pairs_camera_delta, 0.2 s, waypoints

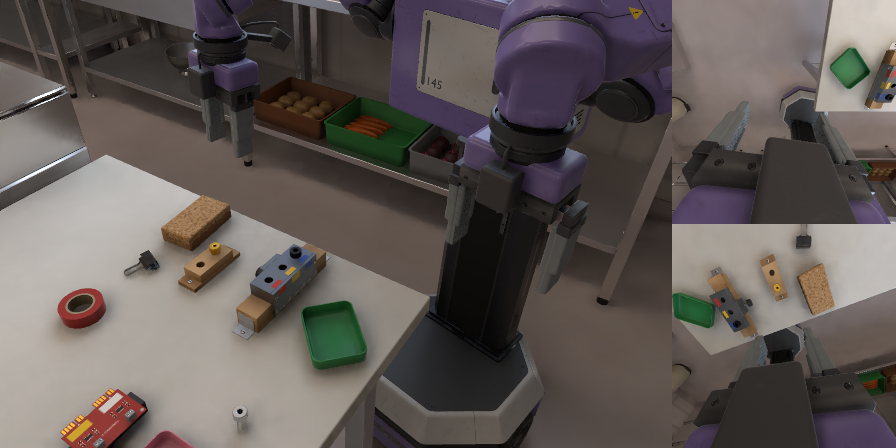R -155 -123 809, -4 80 60, -71 -44 55, 54. L 166 28 561, 0 79 62, -71 -43 55, 94. Camera 608, 0 -78 -62

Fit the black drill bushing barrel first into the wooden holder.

R: position x=+44 y=+53 z=-9 rotation rx=-1.5 ry=-0.6 rz=+0.8 grip=-8 | L: position x=+0 y=+0 z=+0 rotation rx=+0.0 ry=-0.1 rz=+0.0
